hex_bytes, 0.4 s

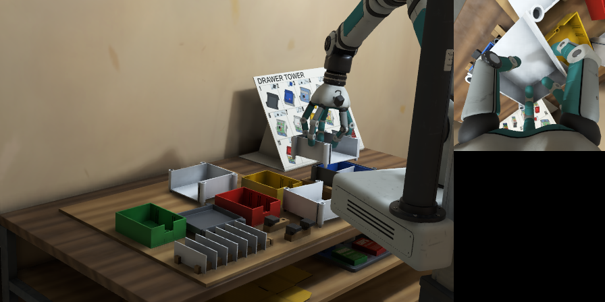R 281 486 1822, -11 99 -9, -62 0 78, 52, tips 0 -37 146, 61 -17 147, 19 27 147, -19 26 147, -61 -18 147. Base. Camera 1447, 1 28 96, 100 -5 0

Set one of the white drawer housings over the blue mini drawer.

4A781E82982D8036A6AB1800800800800800800800800800800800800800800800800800800
